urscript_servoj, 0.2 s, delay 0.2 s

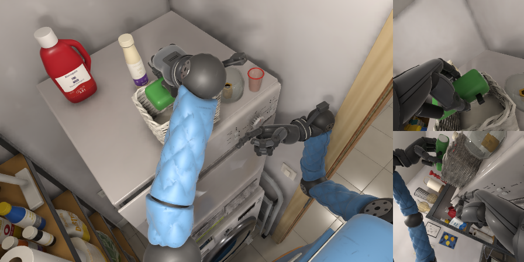R joints 34 14 16 133 97 -87 87, 327 -140 1680, -38 92 11, 92 39 -8, 0, tips 35 77 94, 30 110 120, 6 40 65, -13 38 60. L joints 135 -8 -85 41 -100 80 -129, 554 -72 1848, 35 -11 -93, -94 3 -35, 54, tips 17 -2 124, 26 -72 125, 6 -72 125, -15 -72 121. Torso joints 761. Camera 137 153 2294, 49 -29 -82, -63 -77 -10
servoj([0.5996, 0.2430, 0.2759, 2.3234, 1.6963, -1.5192, 1.5206]) # right
rq_move(255) # right
set_thumb([0.035, 0.077, 0.094]) # right
set_index([0.030, 0.110, 0.120]) # right
set_middle([0.006, 0.040, 0.065]) # right
set_ring([-0.013, 0.038, 0.060]) # right
servoj([2.3475, -0.1399, -1.4814, 0.7211, -1.7415, 1.3994, -2.2446]) # left
rq_move(113) # left
set_thumb([0.017, -0.002, 0.124]) # left
set_index([0.026, -0.072, 0.125]) # left
set_middle([0.006, -0.072, 0.125]) # left
set_ring([-0.015, -0.072, 0.121]) # left
set_torso([0.761])

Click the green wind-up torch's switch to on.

servoj([0.4051, 0.2811, 0.2629, 2.3447, 1.7015, -1.6295, 1.4040]) # right
set_thumb([0.036, 0.077, 0.095]) # right
set_ring([-0.013, 0.037, 0.060]) # right
servoj([2.2877, -0.1402, -1.4927, 0.7346, -1.7124, 1.4646, -2.1308]) # left
rq_move(152) # left
set_thumb([0.020, -0.047, 0.116]) # left
set_index([0.024, -0.047, 0.117]) # left
set_middle([0.006, -0.058, 0.120]) # left
set_ring([-0.014, -0.065, 0.119]) # left
